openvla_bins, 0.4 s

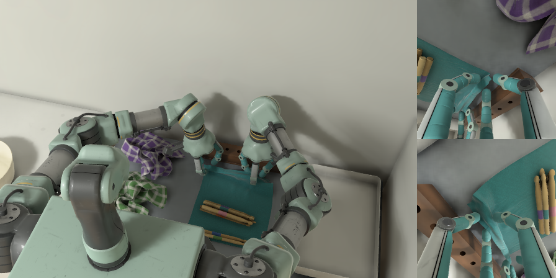R 136 105 1452, -3 74 67, -96 17 -24, 28, tips 0 -22 146, 19 11 146, -19 11 147. L -6 74 1476, 20 62 76, -72 -43 54, 27, tips 0 22 146, 18 -11 147, -18 -11 147. Camera 1205, 0 -65 -76

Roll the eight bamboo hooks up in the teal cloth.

129 122 117 128 128 128 56 128 127 128 129 129 128 127 129 128 128 123 116 128 128 128 55 128 129 128 129 128 128 127 127 128
